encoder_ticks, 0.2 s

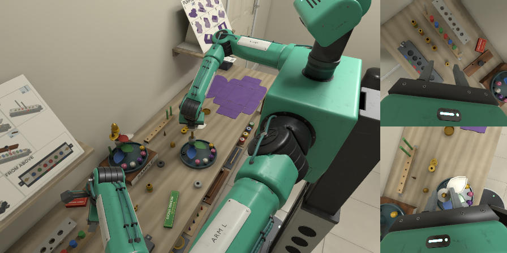R joints 88 15 -114 109 70 -96 -18, 491 -85 195, 21 -45 -87, -90 -43 0, 32. L joints 51 83 -64 117 54 -75 -100, 514 515 255, 33 27 -90, 65 -76 1, 51. Torso joints 785. Base. Camera 72 670 975, 37 -64 -67, -87 -49 0
3045,2218,755,3283,2844,955,1846,32,2630,2989,1317,3382,2668,1197,916,51,785,0,0,2048

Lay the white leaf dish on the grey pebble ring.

3011,2209,733,3256,2811,975,1848,0,2630,2989,1317,3382,2668,1196,916,51,785,0,0,2048
